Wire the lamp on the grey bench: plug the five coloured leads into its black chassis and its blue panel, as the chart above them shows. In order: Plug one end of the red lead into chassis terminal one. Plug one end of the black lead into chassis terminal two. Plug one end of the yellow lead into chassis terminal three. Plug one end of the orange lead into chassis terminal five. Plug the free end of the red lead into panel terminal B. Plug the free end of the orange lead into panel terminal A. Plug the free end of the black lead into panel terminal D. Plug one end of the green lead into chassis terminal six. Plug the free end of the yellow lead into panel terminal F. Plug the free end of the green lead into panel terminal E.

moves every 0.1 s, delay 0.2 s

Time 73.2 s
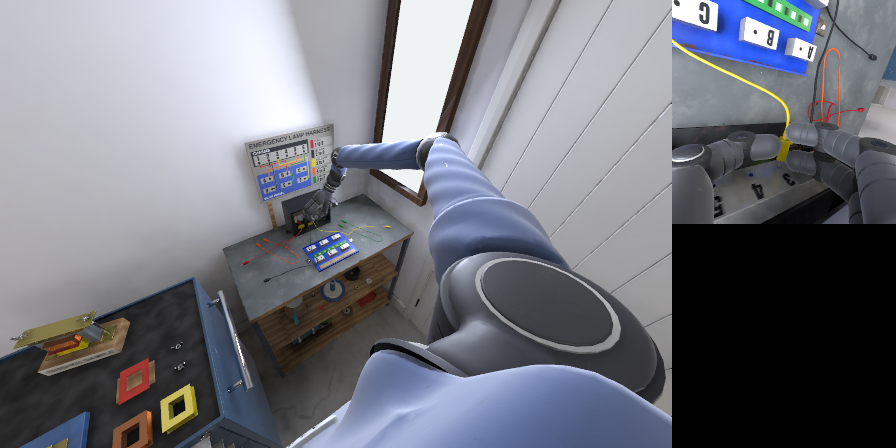C541 R468687469451583473440445442004t500485658i515511660m485513660e573572408 E459541

R498496502502501502500
R498497502502501502500
hold
hold
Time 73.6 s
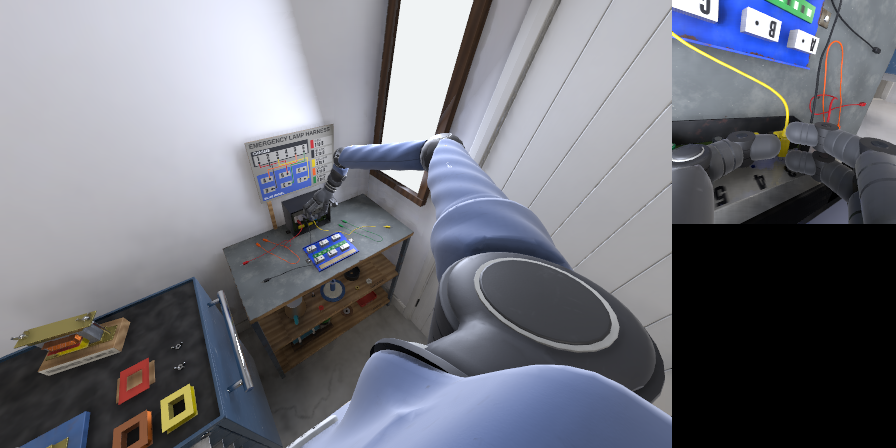C541 R467686471448582477440445442004t500485658i515511660m485512660e575572407 E459541

R500498498t500502499i500498499m500499499
R501498497t500501500i500499500m500499500
R501498496t500499500i500501500m500501500
R502498495t500498500i500502500m500503500
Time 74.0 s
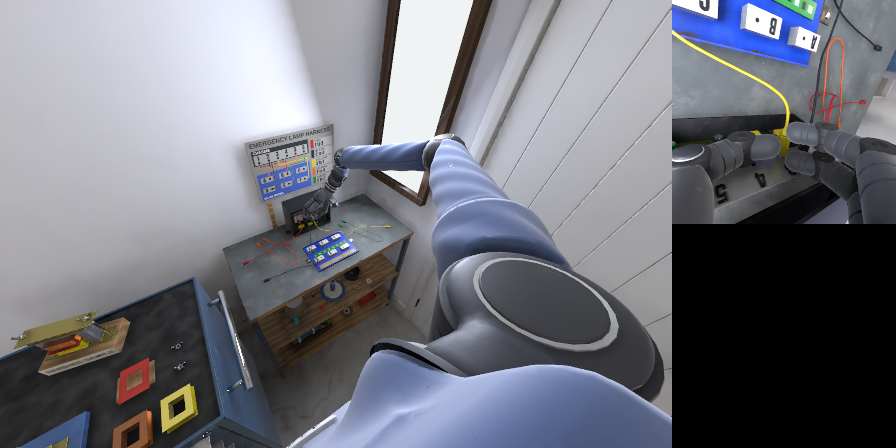C541 R467686470447582478440445442004t500485658i515511660m485512660e577572407 E459541

R505498490t500497500i500503500
R509498485i500504500m500503500
R509498486
R506498490
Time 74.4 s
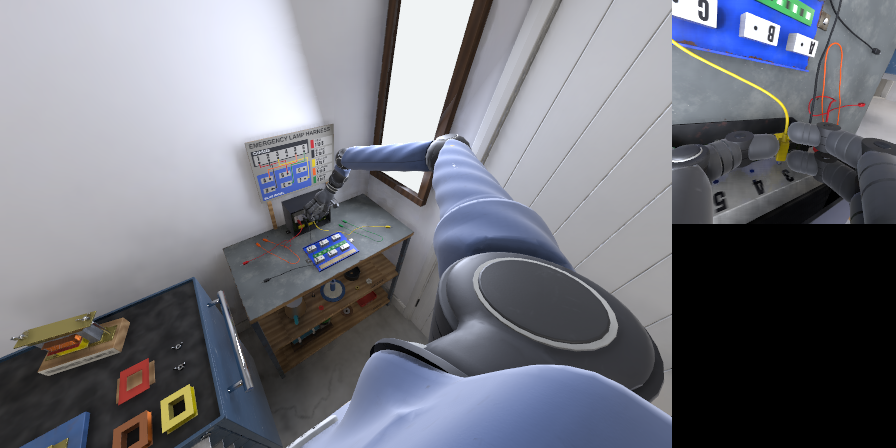C541 R470686467447582478440446442009t500483659i515514660m485515660e581572405 E459541

R499497493
R495496495
R494496498
R496497502
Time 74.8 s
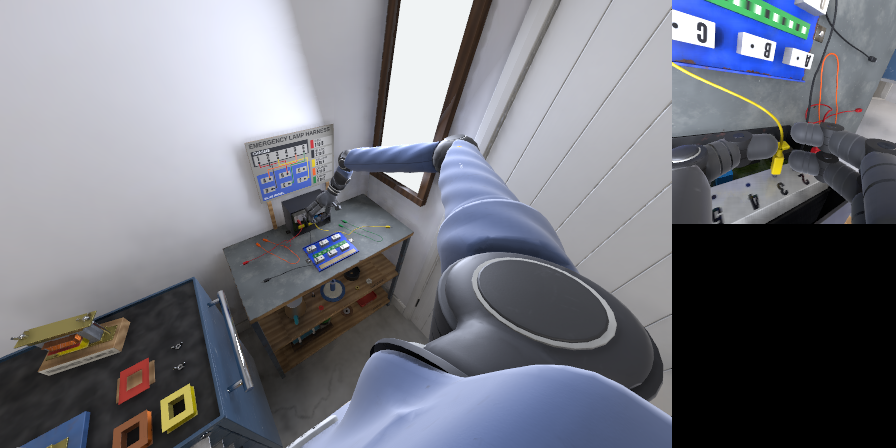C541 R470686464447582478440445442011t500482659i515516660m485516660e583572404 E459541

R496497504
R495497505
R494497506
R495498506
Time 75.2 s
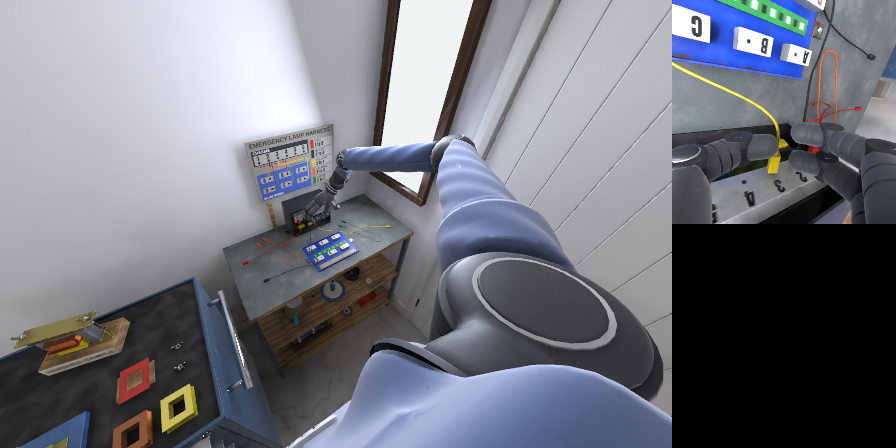C541 R469685466447582477440445442010t500483658i515516660m485516660e581572405 E459541

R495497506
R495496506t500498502
Rt500497502
hold
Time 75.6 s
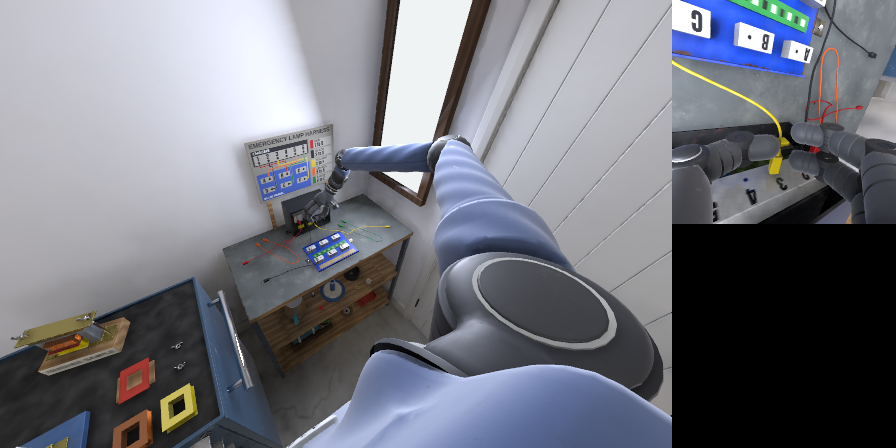C541 R468686467448582477440445442009t500484657i515516660m485516660e579573406 E459541

Rt500496503
hold
R495495505t500491503i500504500m500504500
R501494501t500481504i500512500m500512500
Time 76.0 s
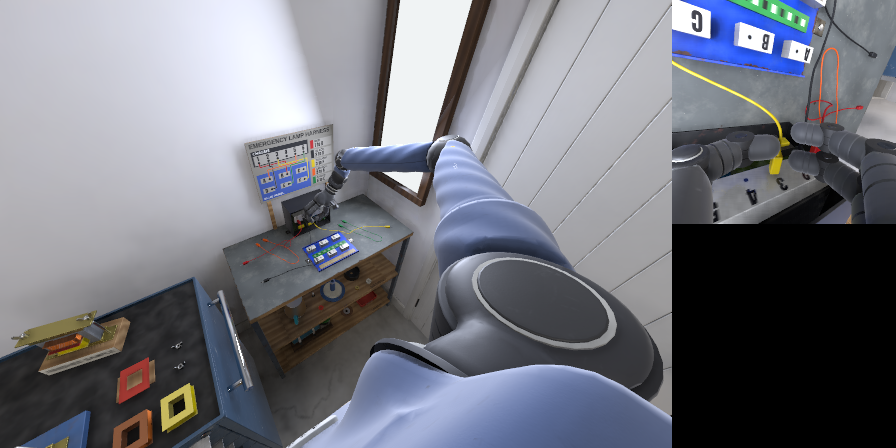C541 R468686467448582477439445442009t500485657i515516660m485516660e579573406 E459541

R508492496t500478504
R518484491502500500500t500487501
R522474487505500499500t500500498e532484489
R509473479513501497500t500505498
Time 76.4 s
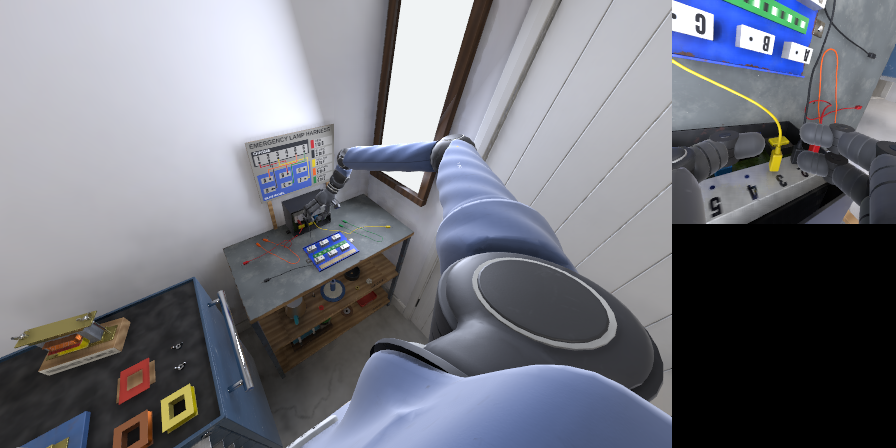C541 R472683465448582479439446441039t500465661i515527660m485527660e586571403 E459541

R490480470522502495500t500505499
R477488467526502494500
R472492469526502494500
R468496469526502493500
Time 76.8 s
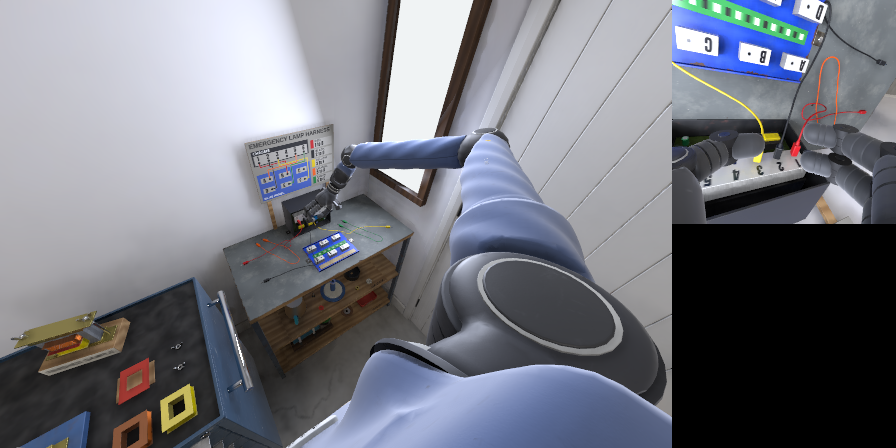C541 R470675456453588504435469430035t500470659i515528660m485528660e599565399 E459541

R466498470525502492500e478502510
R459500472521501490500
R452502475517501488500
R450506482510500488500e425512522
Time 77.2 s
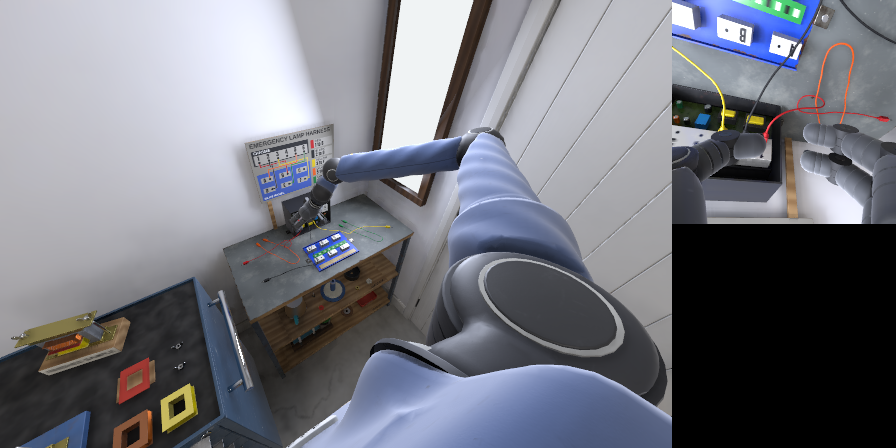C541 R456674444464586536432502426034t500471659i515528660m485528660e590566403 E459541

R450507489503498487500
R452509495497498487500
R451509500493498487500
R452511502489498487500
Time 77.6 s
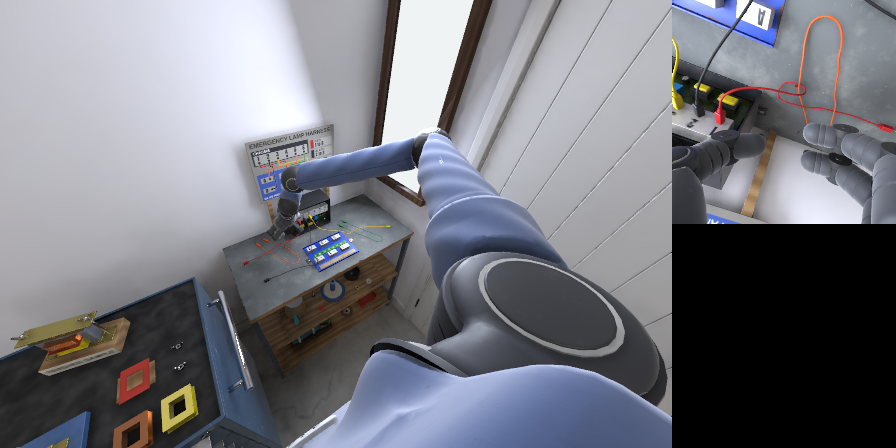C541 R436678440478588542436519425034t500471659i515528660m485528660e558569411 E459541

R453513503487497487500
R456515505487497488500
R460520505488498490500
R462526504489498491500e424513485
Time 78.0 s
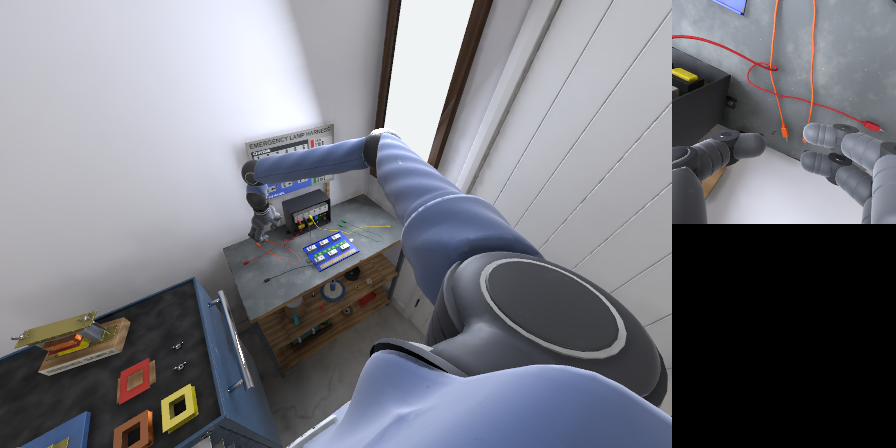C541 R417684442494597524443517419034t500471659i515528660m485528660e525571411 E459541

R470530503491498492500e432516482
R478530501494499495500e446519483
R489528500497499497500
R495521500
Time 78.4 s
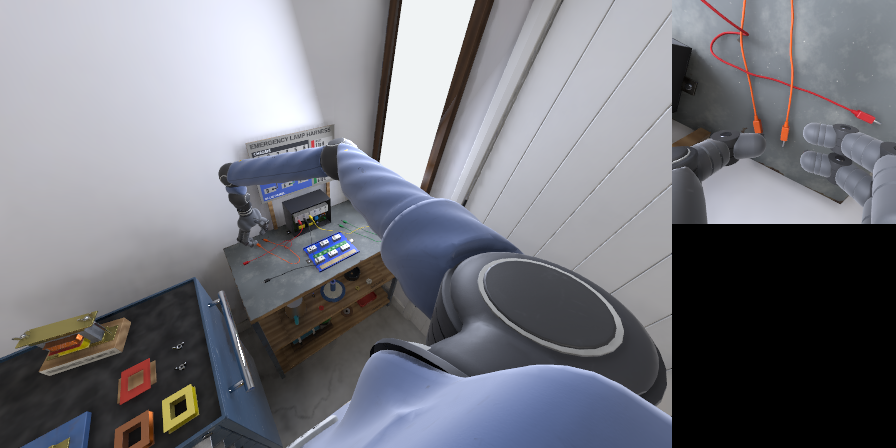C541 R404698444505599509447510416034t500471659i515528660m485528660e498577405 E459541

R499514499
hold
R500499499
hold
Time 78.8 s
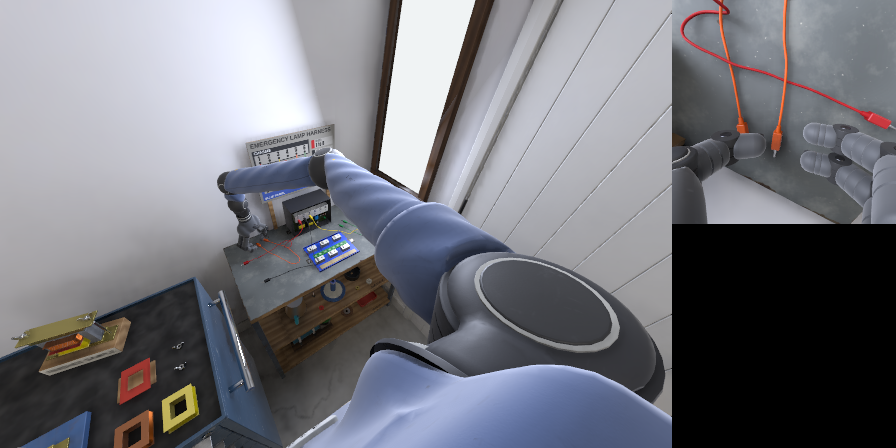C541 R402705444505599509448510416034t500471659i515528660m485528660e493581403 E459541

hold
hold
hold
hold
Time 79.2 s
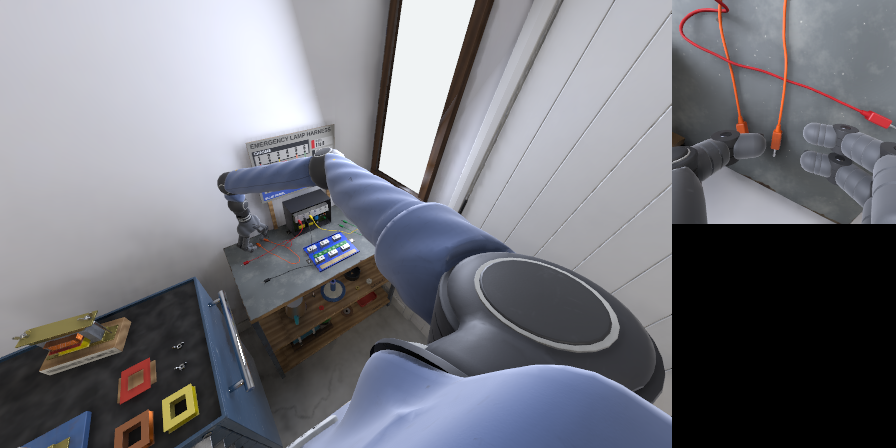C541 R402705444505599509448511416034t500471659i515528660m485528660e494581403 E459541

hold
hold
hold
hold
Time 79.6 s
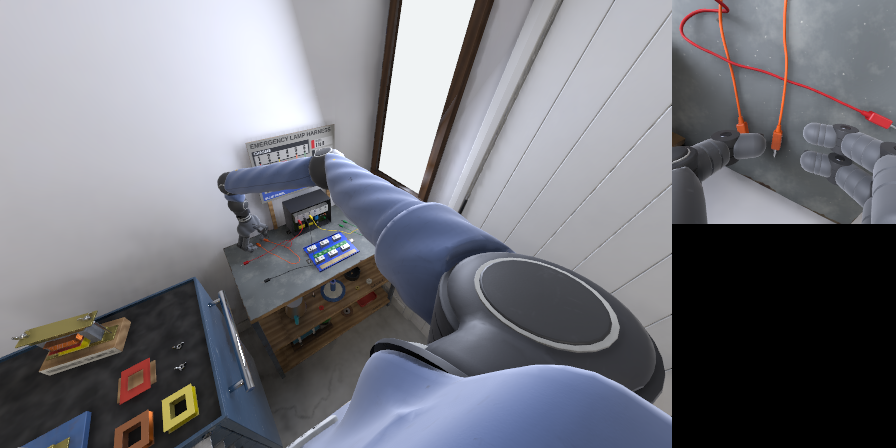C541 R402705444505599509448511416034t500471659i515528660m485528660e494581403 E459541

hold
hold
hold
hold
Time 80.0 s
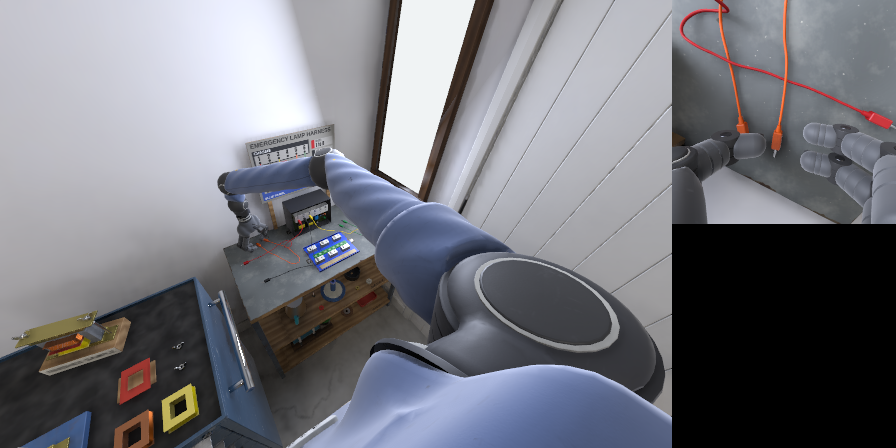C541 R402705444505599509448511416034t500471659i515528660m485528660e494581403 E459541

hold
hold
hold
hold
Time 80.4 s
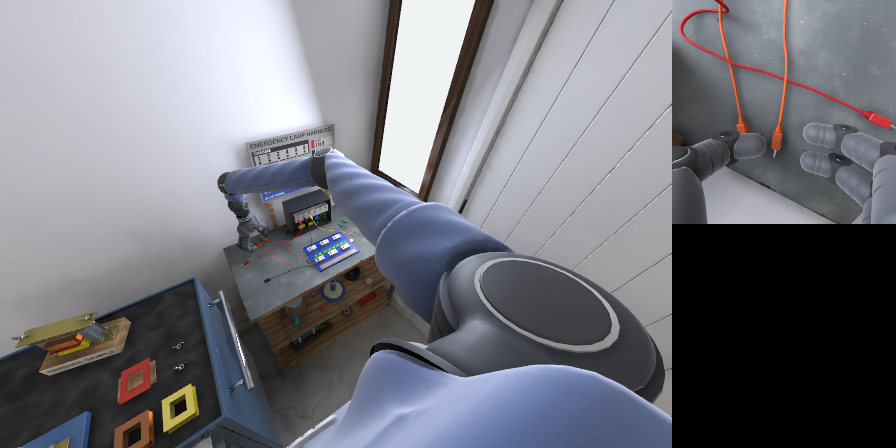C541 R402705444505599509448511416034t500471659i515528660m485528660e494581403 E459541

hold
hold
hold
hold
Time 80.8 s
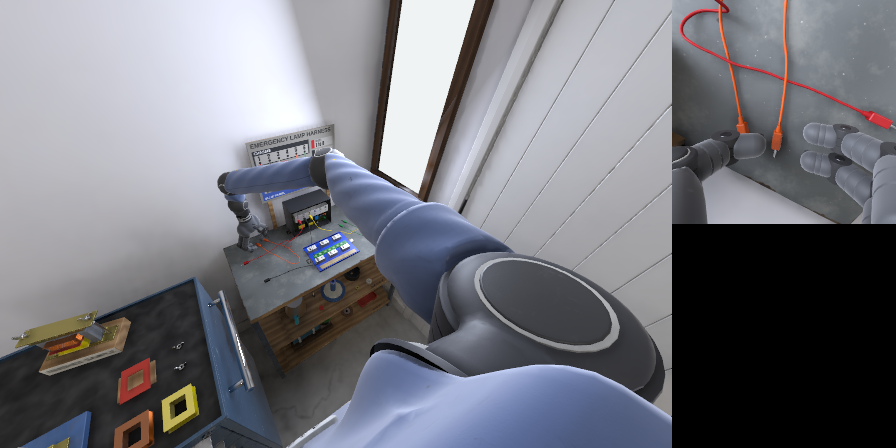C541 R402705444505599509448511416034t500471659i515528660m485528660e494581403 E459541

hold
hold
hold
hold
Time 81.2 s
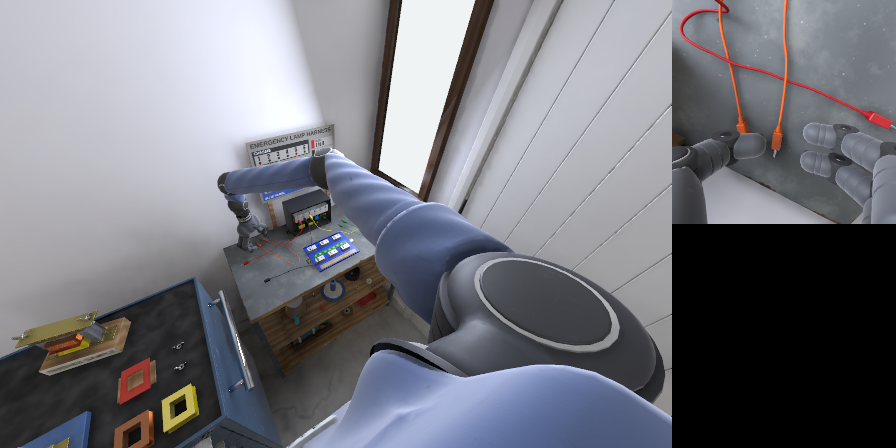C541 R402705444505599509448511416034t500471659i515528660m485528660e494581403 E459541

hold
hold
hold
hold
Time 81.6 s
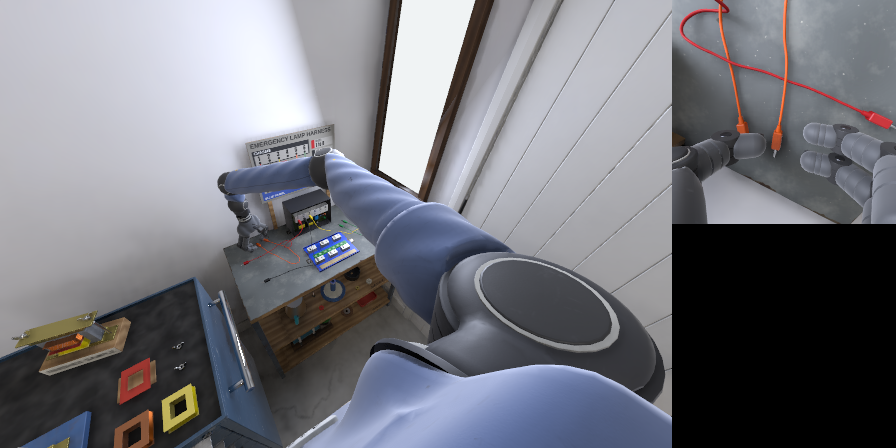C541 R402705444505599509448511416034t500471659i515528660m485528660e494581403 E459541

hold
hold
hold
hold
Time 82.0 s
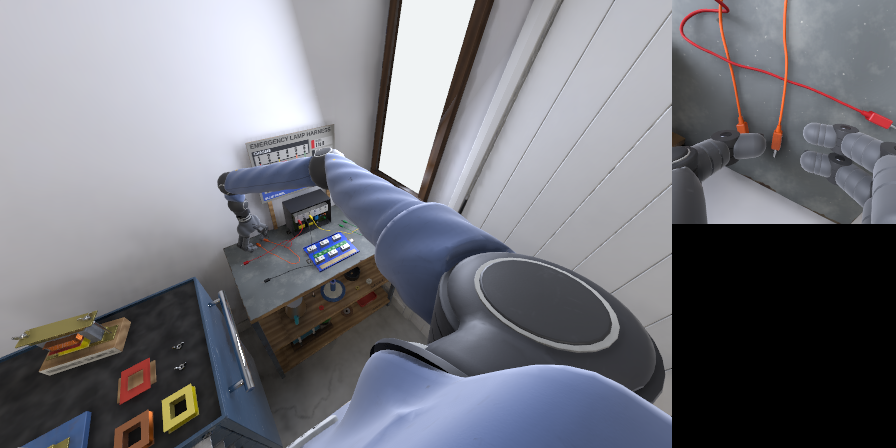C541 R402705444505599509448511416034t500471659i515528660m485528660e494581403 E459541

R501504504500501500500t500504500i500495500m500495500
R502510508
R502513505t500504500i500495500
R501511501t500503499i500495500m500495500
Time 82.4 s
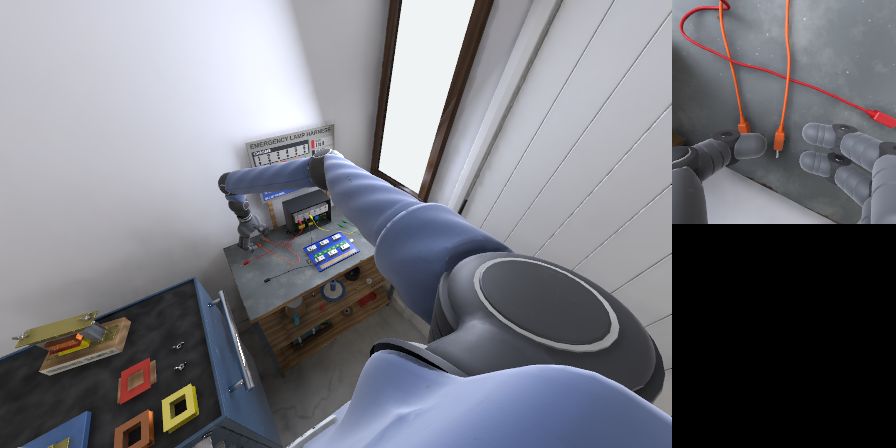C541 R403707446505599509447510416029t500473659i515525660m485525660e492582402 E459541

R500508499t500503499i500496500m500496500
R500506499t500503500
R500505499t500503500m500498500
R501505498t500499500i500498499
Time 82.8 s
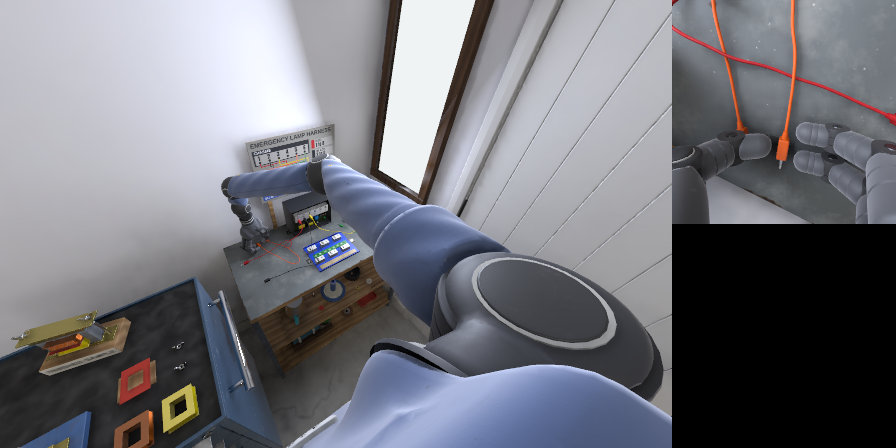C541 R403711447505599509447510416020t500477658i515520660m485520660e491585401 E459541

Rt500503498i500495498m500496498
Rt500507496i500493497m500493497
Rt500507497i500494498m500493498
Rt500499503i500504502m500503502
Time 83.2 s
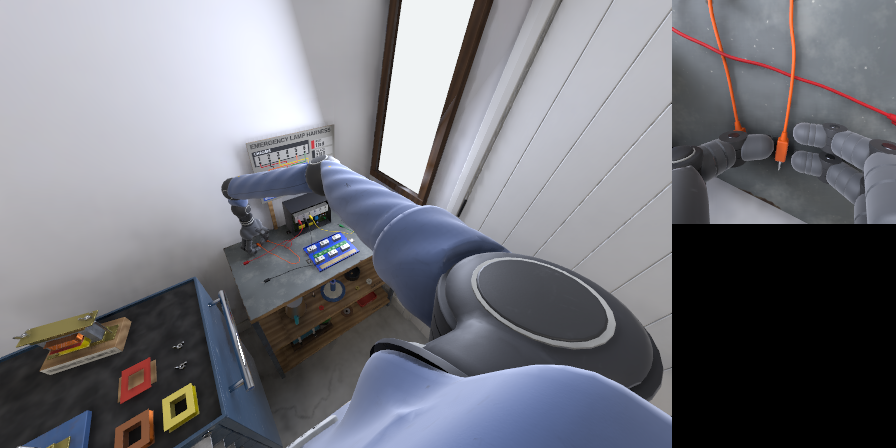C541 R403712447505599509447511416013t500481656i515516658m485516658e491586402 E459541

R500502497t500497505
Rt500496506
Rt500496504i500504502m500504502
Rt500496503i500504503m500504502
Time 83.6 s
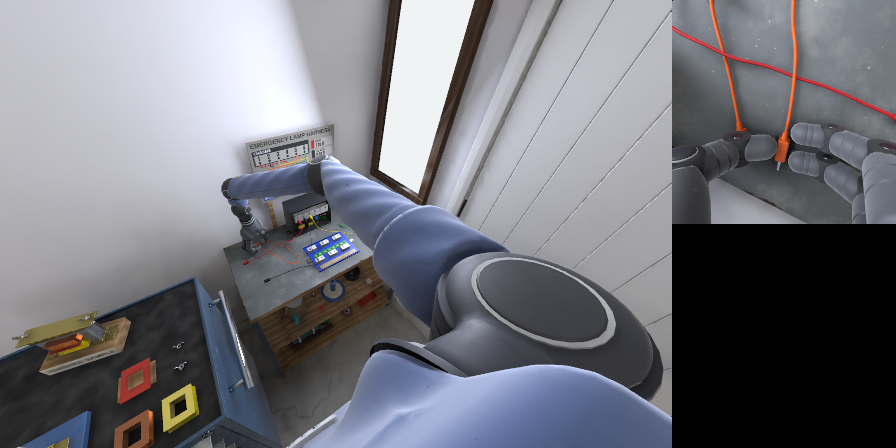C541 R403712447506599510447511416013t500481658i515517658m485517659e491586401 E459541

Rt500505501i500498502m500497502
R501502499t500506500i500497501m500497501
Ri500496501m500496501
R501502498t500505499i500496500m500495500
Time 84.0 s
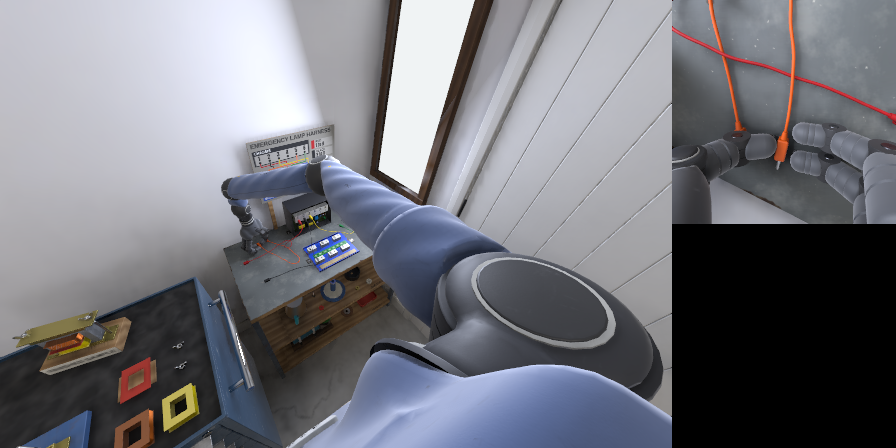C541 R403712448506599510447511416010t500483659i515516660m485516660e491585402 E459541

Rt500501500i500496501m500495500
R500501497t500499500i500495500m500501500
Rt500502499i500499500m500499499
Rt500504498i500498499m500497499
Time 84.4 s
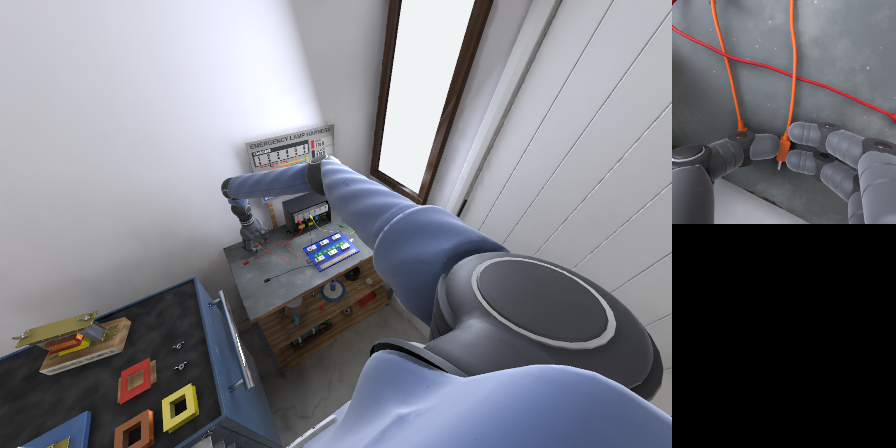C541 R403712447506599510447511416006t500484659i515512660m485513660e491585401 E459541

R501500498m500497499
hold
R500499498
hold
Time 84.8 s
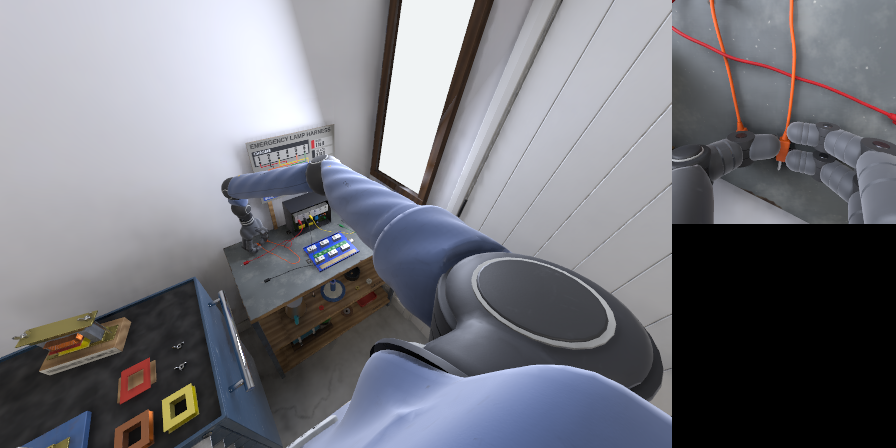C541 R403712447505599509447511416005t500485658i515512660m485513660e491585401 E459541

R500497498
R501496498
R501493498
R501490498
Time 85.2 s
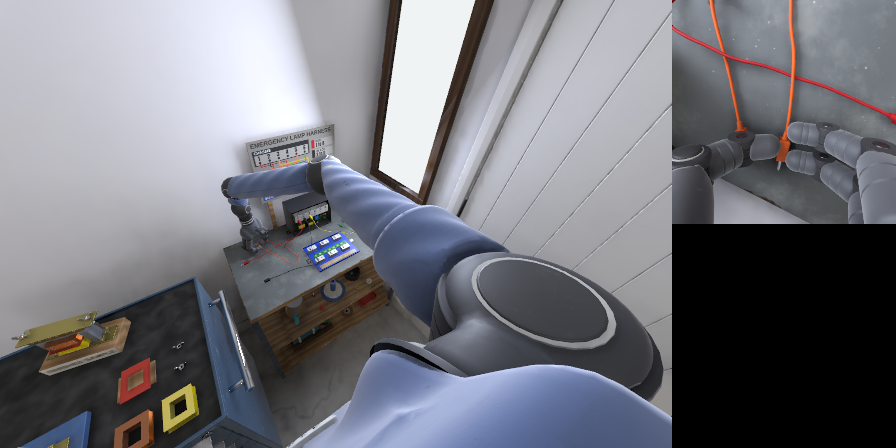C541 R403711447505599509447511416005t500485658i515512660m485513660e491585401 E459541

R500488499
R500487499
R499488498
R500493498
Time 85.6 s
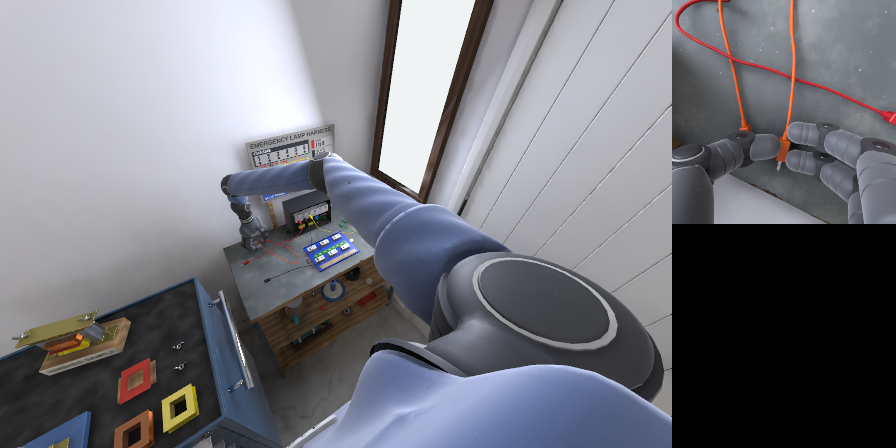C541 R403707447505599509447510416005t500485658i515512660m485513660e493583402 E459541

hold
hold
hold
R501490498
R503480498501500500500
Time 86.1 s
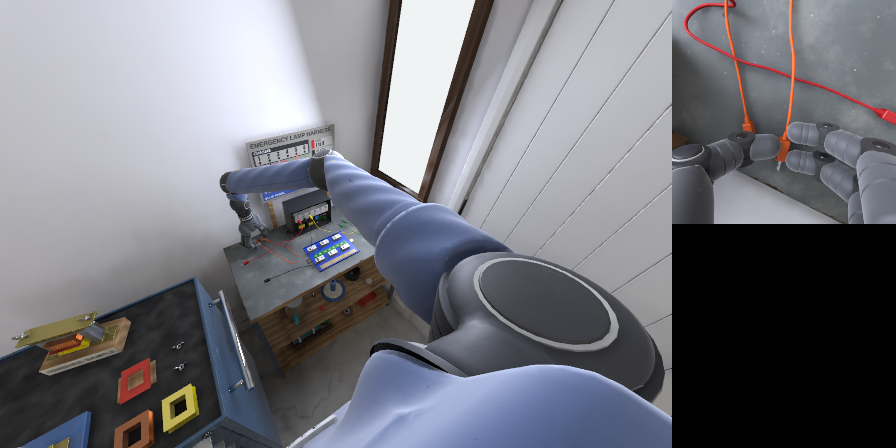C541 R403706447505599509447510416005t500485658i515512660m485513660e493582403 E459541

R510470497503501502500
R518465495505501503500e535480514
R528465495508501505500e551476516
R536468493510502507500e562480515
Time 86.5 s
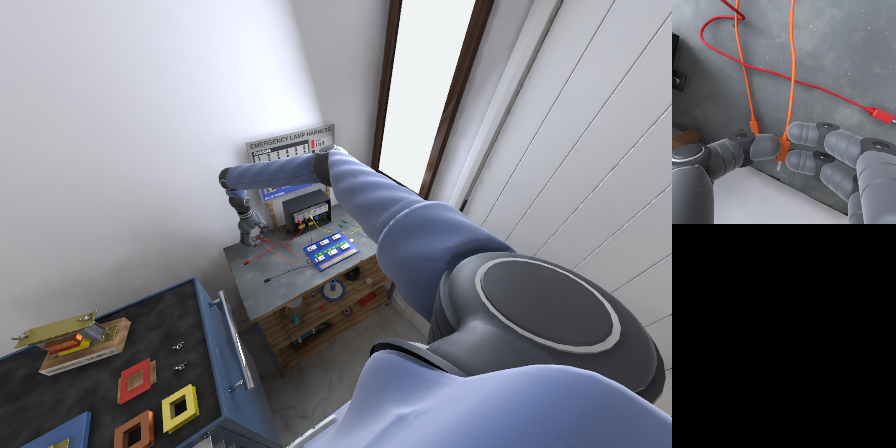C541 R406697446504599512446512417005t500485658i515512660m485513660e504575407 E459541

R543474491511502509500e571486512
R545480490512502510500e575491508
R548484491512502510500
R550486492512502510500
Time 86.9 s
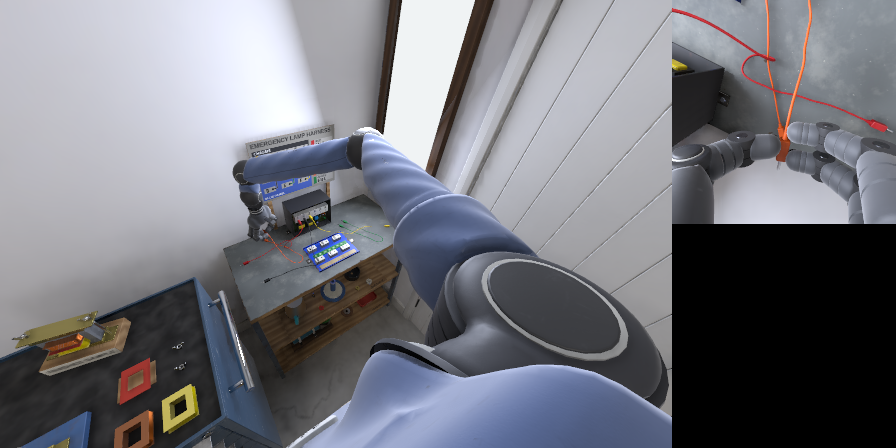C541 R421685444493596528442519421005t500485658i515512660m485513660e533567412 E459541

R552489493511503510500
R554491496508503510500
R557493501503502510500
R557495508497502508500e577498479
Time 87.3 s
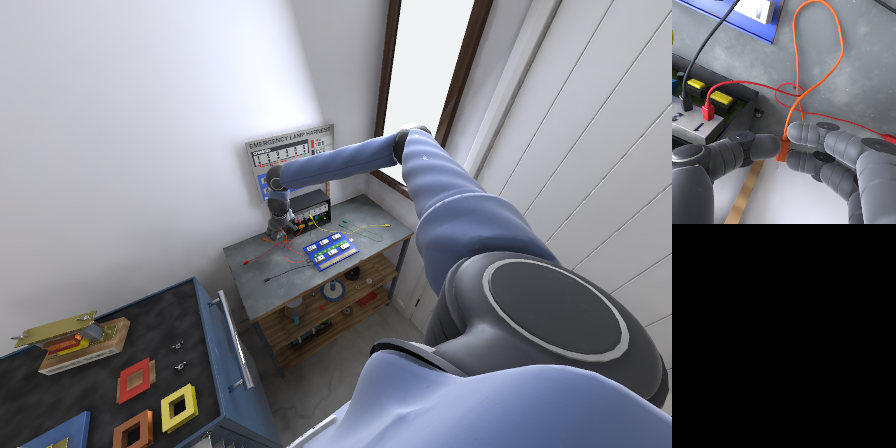C541 R442679441481587545436523427005t500485658i515512660m485513660e566567410 E459541

R556497515491502506500e566494478
R550500521485501504500e550493481
R544504525480501502500e533495487
R538506529477501500500e512497495
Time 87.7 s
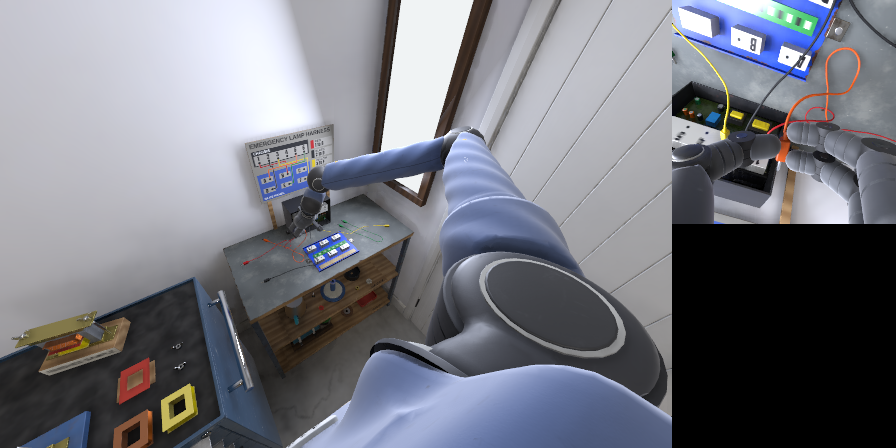C541 R466678445473588539431511428005t500485658i515512660m485513660e593565402 E459541

R533507532476500499500e492498504
R528508534476500498500
R520508534479501498500
R509508532485501499500
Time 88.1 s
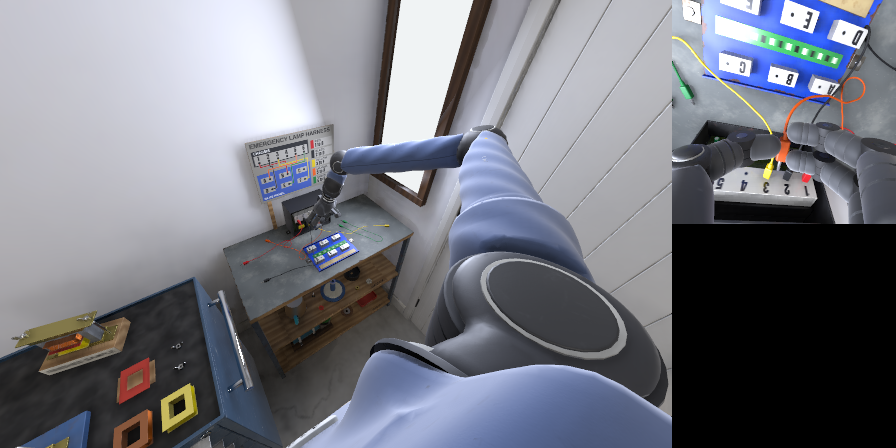C541 R481682458473596508431487429005t500485658i515512660m485513660e593564402 E459541

R501508529490500499500
R496506521495500498500
R494503513
R497500505500500499500
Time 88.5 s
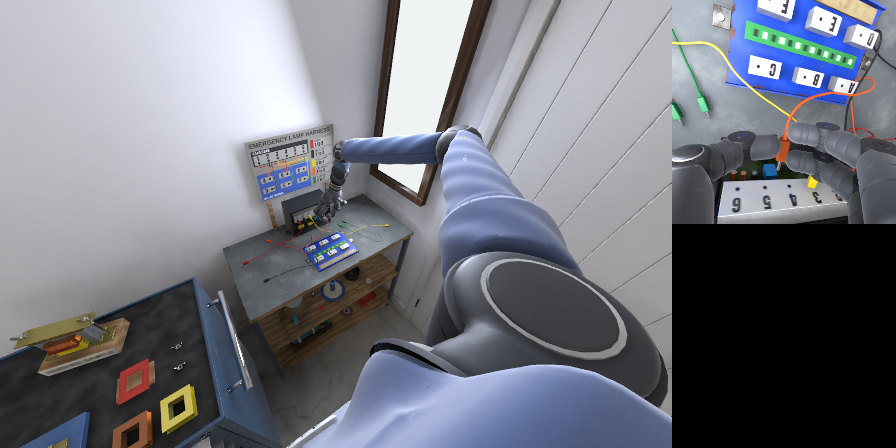C541 R485686470474596488430473434005t500485658i515512660m485513660e578566406 E459541

hold
hold
hold
hold
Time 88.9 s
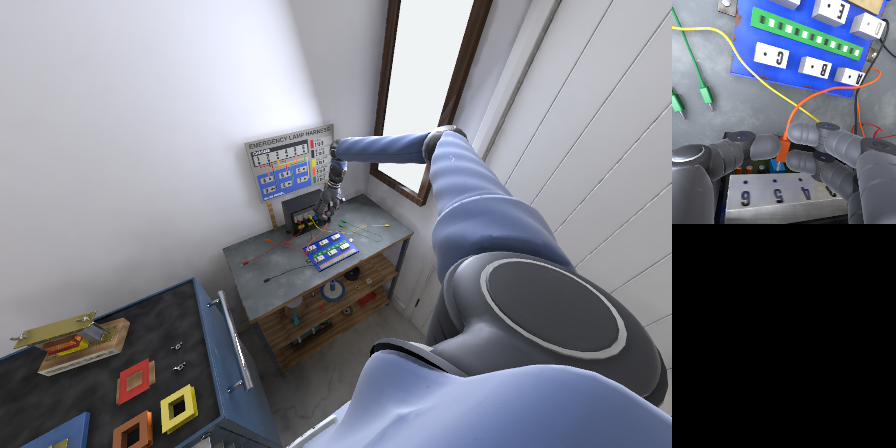C541 R484687473475596487430473434005t500485658i515512660m485513660e576567407 E459541

hold
hold
hold
hold
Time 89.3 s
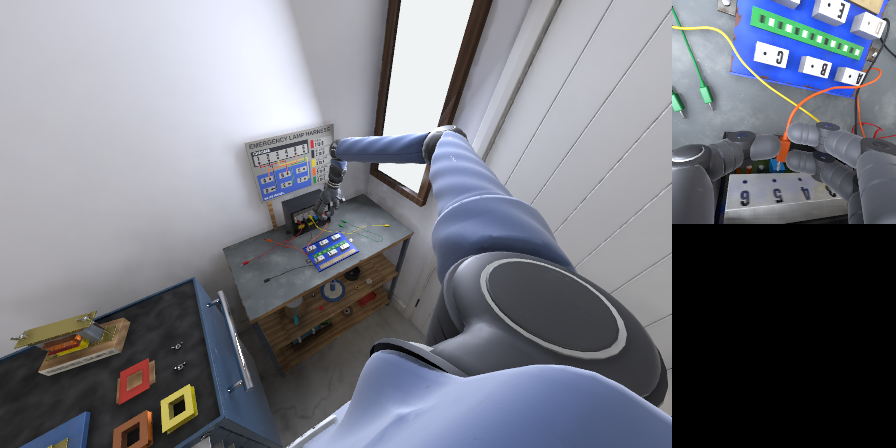C541 R484687473475596487430473434005t500485658i515512660m485513660e576567407 E459541

hold
hold
hold
hold
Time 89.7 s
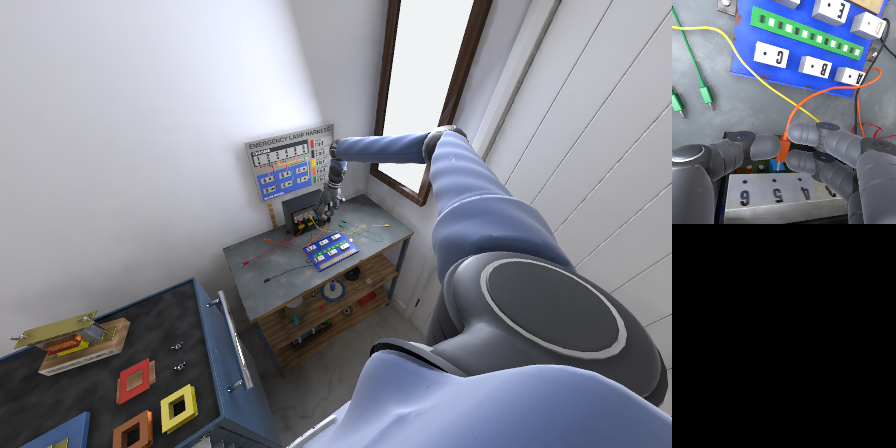C541 R484687473475596487430473434005t500485658i515512660m485513660e575567407 E459541

hold
hold
hold
hold
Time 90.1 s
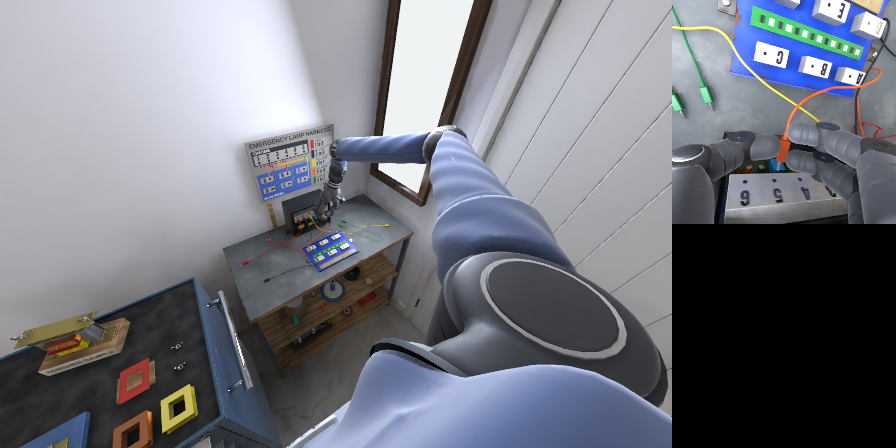C541 R484687473475596487430473434005t500485658i515512660m485513660e576567407 E459541

hold
hold
hold
hold
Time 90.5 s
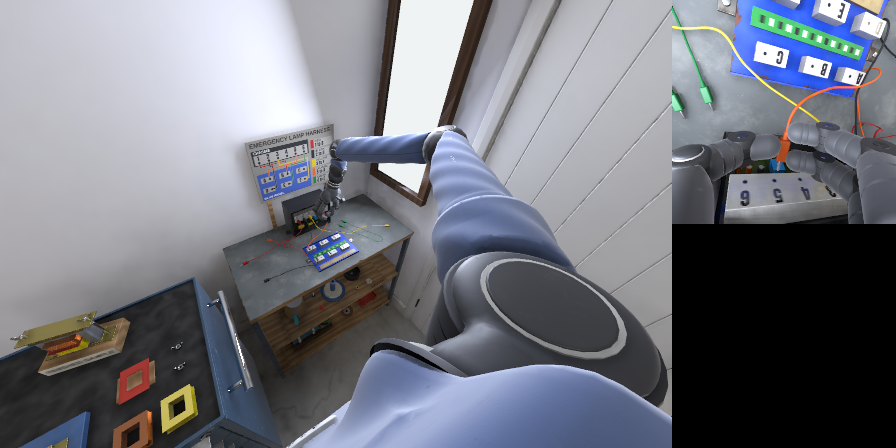C541 R484687473475596487430473434005t500485658i515512660m485513660e576567407 E459541

hold
hold
hold
hold
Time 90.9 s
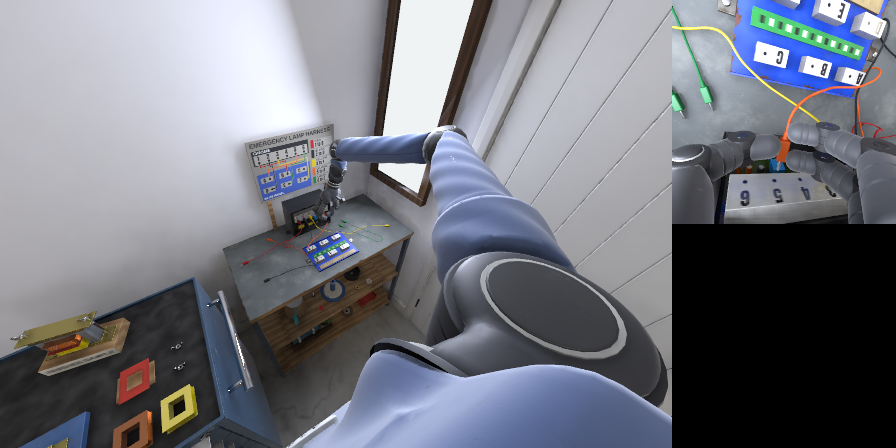C541 R484687473475596487430473434005t500485658i515512660m485513660e576567407 E459541

hold
hold
hold
hold
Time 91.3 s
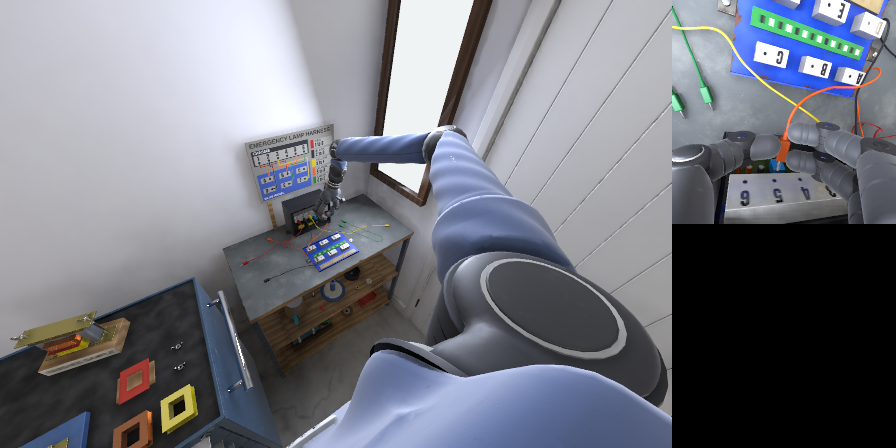C541 R484687473475596487430473434005t500485658i515512660m485513660e576567407 E459541

hold
hold
hold
hold
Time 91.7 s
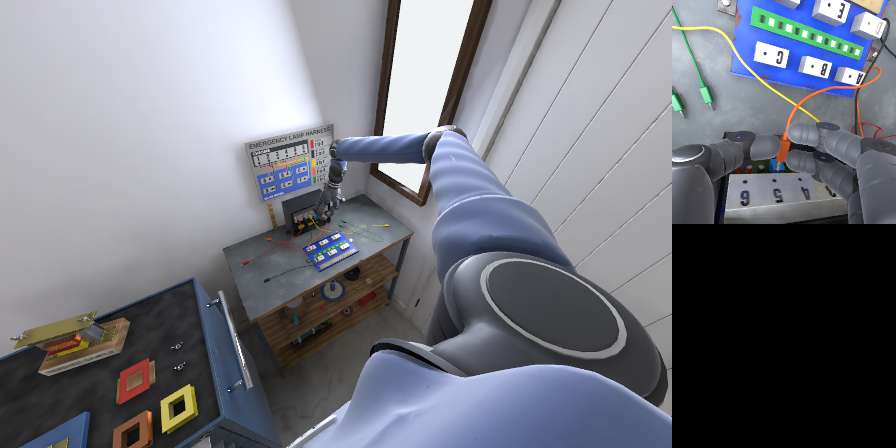C541 R484687473475596487430473434005t500485658i515512660m485513660e576567407 E459541

hold
R500497499
R499496502501499500500
R498495506501498500500
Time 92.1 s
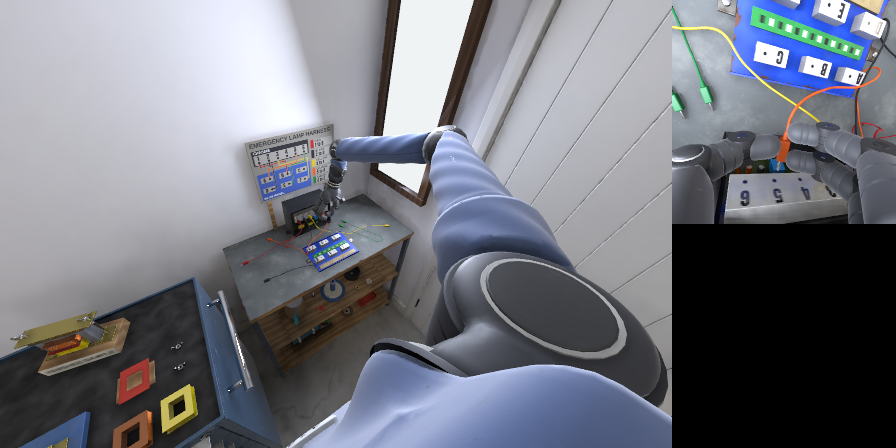C541 R484687473475596487430473434005t500485658i515512660m485513660e575567407 E459541

R497497506
R496499503
R496501501
R497501500
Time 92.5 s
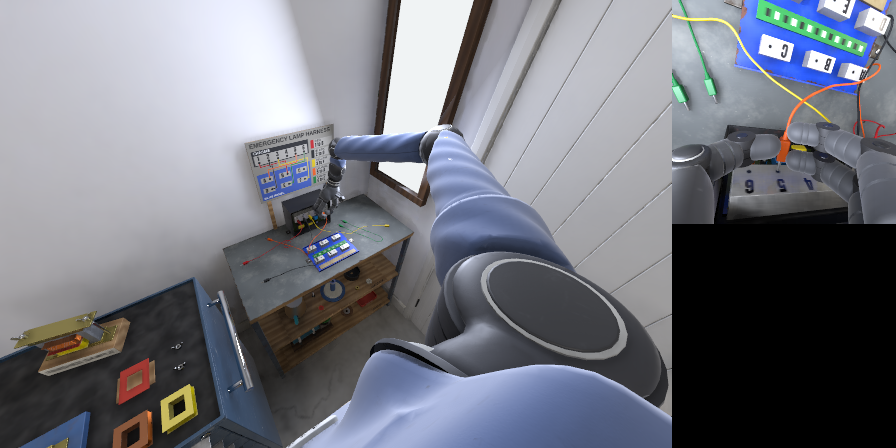C541 R483686476475596487431473433005t500485658i515512660m485513660e573567408 E459541

R498501500
R498500500
R498499500
R498497501
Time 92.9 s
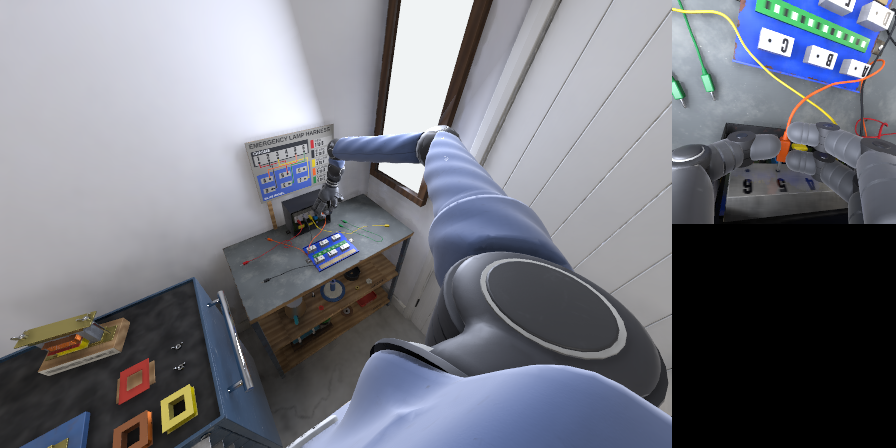C541 R482688477475596488431473433005t500485658i515512660m485513660e571567408 E459541

R498496502501501501500
R498496502502502502500
R498496502502502502500
R498496502502502502500
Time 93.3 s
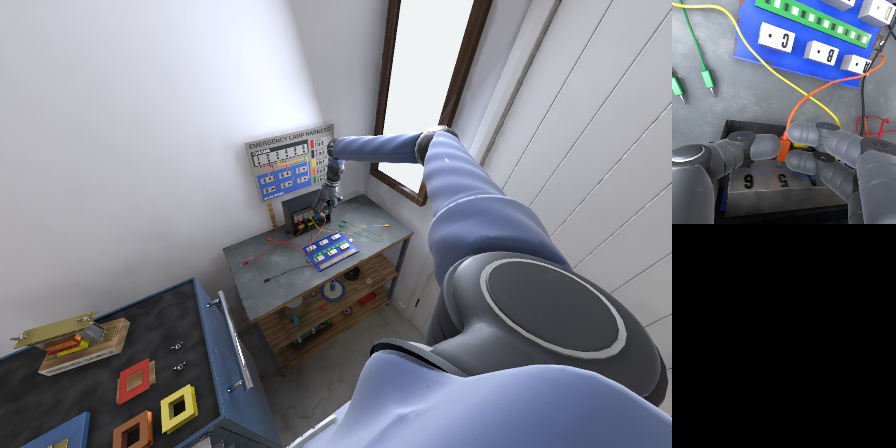C541 R481687478474596489430473433005t500485659i515512660m485513660e572567408 E459541

R498497503503502502500
R498497502
R499497500501501501500
R498498500
